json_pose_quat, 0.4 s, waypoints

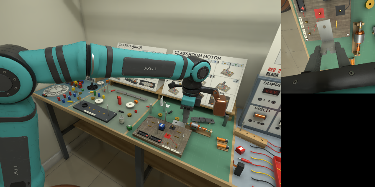R 437 -560 145, 0 -1 -100, 98 -18 0, 31. Camera -124 -495 558, 85 21 -49, 25 -97 1
{"arm": {"position": [0.437, -0.560, 0.145], "rotation": [0.002, 0.769, 0.639, -0.004], "gripper": 0.031}}

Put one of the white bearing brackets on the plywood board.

{"arm": {"position": [0.484, -0.438, 0.132], "rotation": [-0.001, 0.795, 0.606, 0.001], "gripper": 0.000}}
